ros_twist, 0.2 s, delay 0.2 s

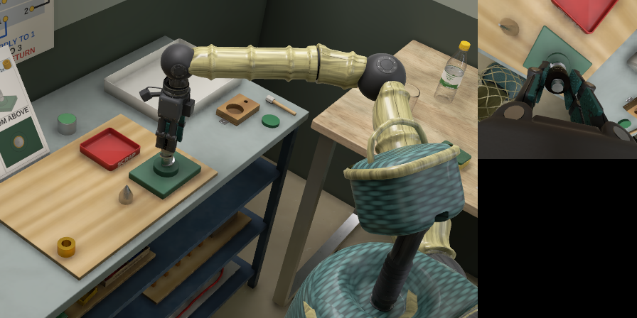R 799 -88 138, 0 0 -100, 56 -83 0, 37. Camera -334 827 1276, 54 -56 -63, -62 -77 16

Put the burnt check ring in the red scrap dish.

twist: {linear: {x: 0.000, y: -0.001, z: 0.028}, angular: {x: 0.00, y: 0.00, z: 0.00}}
gripper: {position: 0.000}
